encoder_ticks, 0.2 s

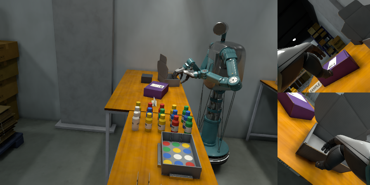R joints 14 13 -37 127 -9 -92 36, 412 -96 61, 10 1 -99, 99 5 10, 46, tips 15 15 124, 21 76 125, 4 76 125. L joints -4 59 -27 141 -27 -49 74, 432 234 151, 66 -9 -75, -74 11 -67, 56, tips 15 -12 125, 21 -82 125, 4 -82 125. Torso joints 376. Base. Camera 666 2052 658, 6 -94 -34, -99 -9 6
2208,2199,1622,3496,1948,1005,2454,46,15,15,124,21,76,125,4,76,125,2003,2720,1746,3649,1741,1496,2889,56,15,-12,125,21,-82,125,4,-82,125,376,0,0,2048

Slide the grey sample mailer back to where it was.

2208,2199,1622,3496,1948,1005,2453,48,15,15,124,21,77,125,4,78,125,2003,2720,1747,3650,1740,1496,2889,56,15,-11,125,21,-82,125,4,-82,125,376,0,0,2048
